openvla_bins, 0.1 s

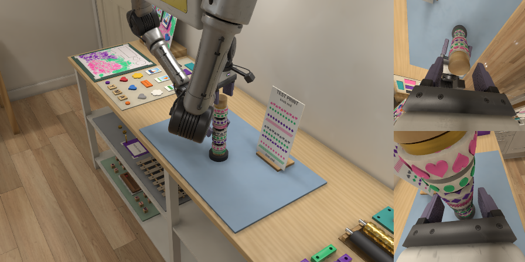R 73 -13 1403, 59 74 -33, -76 37 -53, 72. L 80 -120 1315, 1 81 58, -68 43 -59, 62. Camera 1737, 0 -81 -58

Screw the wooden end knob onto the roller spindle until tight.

121 123 133 128 128 128 195 124 125 118 128 124 125 169
